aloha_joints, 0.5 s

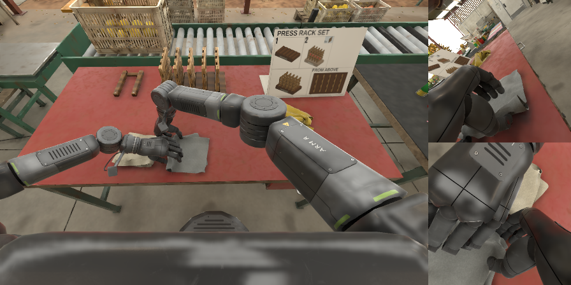R joints 73 -17 -93 44 84 -68 -32, 444 167 839, 2 -40 -92, -5 91 -40, 38, tips 15 20 124, 21 73 125, 4 73 125, -12 74 122, -28 76 109. L joints 42 63 -73 102 132 -41 -90, 343 162 838, 2 -41 -91, -5 91 -41, 39, tips 15 -20 124, 21 -74 126, 4 -73 125, -12 -74 121, -27 -76 109. Torso joints 338. Base. Head 0 57. Camera 68 4 1415, 53 0 -85, 0 -100 0
[0.725, 1.092, -1.273, 1.782, 2.303, -0.721, -1.575, 0.40, 0.015, -0.020, 0.124, 0.021, -0.074, 0.126, 0.004, -0.073, 0.125, -0.012, -0.074, 0.121, -0.027, -0.076, 0.109, 1.272, -0.302, -1.631, 0.761, 1.464, -1.179, -0.562, 0.40, 0.015, 0.020, 0.124, 0.021, 0.073, 0.125, 0.004, 0.073, 0.125, -0.012, 0.074, 0.122, -0.028, 0.076, 0.109, 0.338, 0.000, 0.000, 0.000, 0.001, 1.002]

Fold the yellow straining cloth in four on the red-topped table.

[0.923, 1.147, -1.349, 1.947, 2.041, -0.731, -1.184, 0.40, 0.015, -0.020, 0.124, 0.021, -0.074, 0.126, 0.004, -0.073, 0.125, -0.012, -0.074, 0.121, -0.027, -0.076, 0.109, 1.310, -0.145, -1.538, 1.010, 1.486, -1.150, -0.510, 0.39, 0.015, 0.021, 0.124, 0.021, 0.073, 0.125, 0.004, 0.073, 0.125, -0.012, 0.074, 0.122, -0.028, 0.075, 0.109, 0.338, 0.000, 0.000, 0.000, 0.004, 1.001]
